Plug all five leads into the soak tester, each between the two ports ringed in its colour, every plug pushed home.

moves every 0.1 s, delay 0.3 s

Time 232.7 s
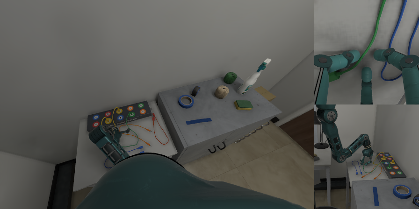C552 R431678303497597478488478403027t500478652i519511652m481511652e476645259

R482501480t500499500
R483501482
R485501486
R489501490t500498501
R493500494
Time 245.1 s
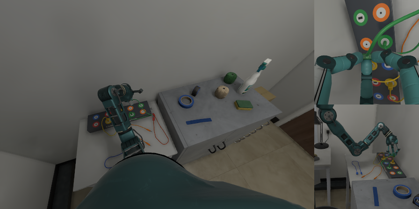C552 R458642369506596528454527415006t500485651i515509651m498501649e470631290

R502516512495495483500t501516491i483485487m509494494
R501511510495494483500t501516491i483485487m508494494
R500508509495493483500t501514493i486486490m505496497
R498507509496493484500t501511494i488488492m502498499
R497508508496493485500t501512494i488488492m502498499
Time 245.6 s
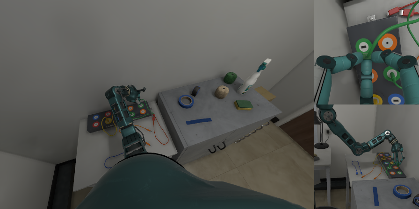C552 R464653376530593520465530411006t500485651i515508651m498501649e468627294

R496509506496494487500t501512494i488488492m502498499
R497512504497495490500t501512494i488488492m502498499
R498510502499496494500t501512494i488488492m502498499
Rt501512494i488487492m502498499
R500501500t501512494i488487492m502498499
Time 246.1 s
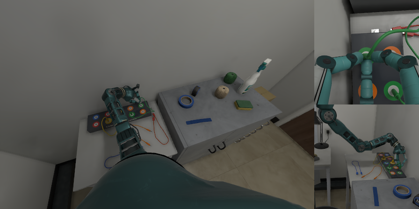C552 R463657380552583517485529406006t500485651i515508651m498501650e463623297

Rt501512494i488487492m502498499
Ri488487491
R500503500500500499500t501512494i488487491
R500508500500500498500t501512494i488487491m502498499
R500511501t501512493i488487491
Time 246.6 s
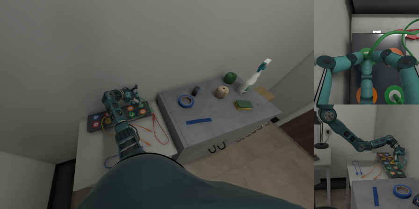C552 R463659381555582518488529405006t500485651i515509651m498501650e462623296

R500510501t501512493i488487491
R500508500t501512493i488487491
R500506500t501512494i488487491m501498499
R500504500t501512494i488487491m501498499
R500504500t501512494i488487491m501498499
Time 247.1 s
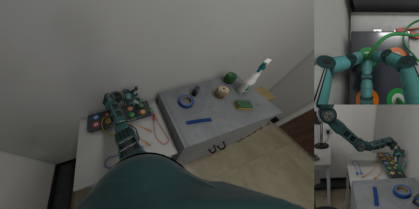C552 R463664381556581518489529405006t500485651i515509651m498501650e462623297

R501506500t501514493i486485490m503498499
R501508500t501515492i484484488m505496497
R502510499t501517491i482483487m506495496
R503512499t501517491i483483487m506496496
R504513499t501516491i483483487m505496496
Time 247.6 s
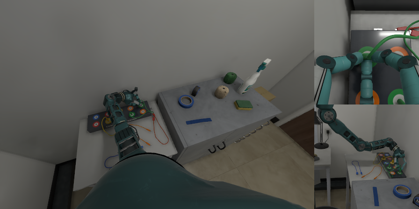C552 R463665382556581519489530405006t500485651i515508650m499501650e462623297

R504515499t500514493i482490490m514492489
R505516499
hold
hold
R505510500
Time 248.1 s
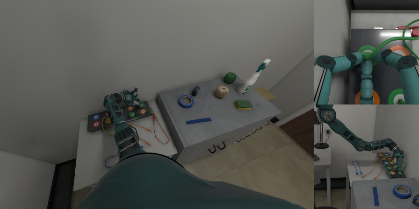C552 R463666382556580520489531406005t500485650i514508650m500500648e462623298

R504506499
R503502500
R501498499
R500495499
R499492500t500512495i485491492m511494492
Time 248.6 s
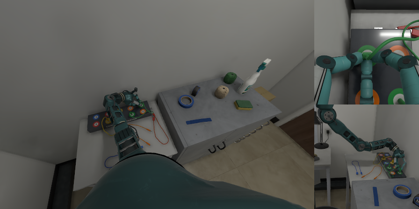C552 R462665381556581519489530405005t500485651i515508650m499500649e462623296

R499493500t500509496i488493494m508495494
hold
hold
hold
R502502501498500507500
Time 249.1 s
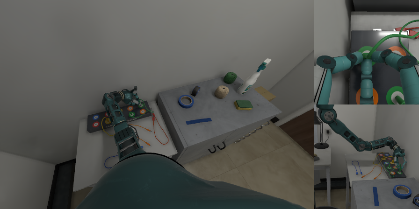C552 R462662381556581518489529405006t500485651i515509651m499501649e462623297

R504504501496500514500
R504504501496500511500
R501503501
R500503500500500501500
R500504500
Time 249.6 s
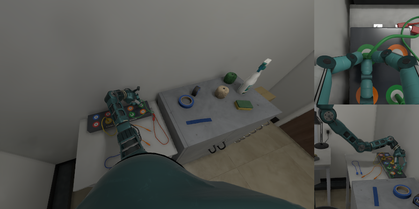C552 R463664381544588515485523404006t500485651i515509651m499501649e465624297

R501506500t500510495i486492493
R501507500t500512494i484491491m511494492
R502509499t500514493i482490489m513493490
R502511499i481489489
R502512499
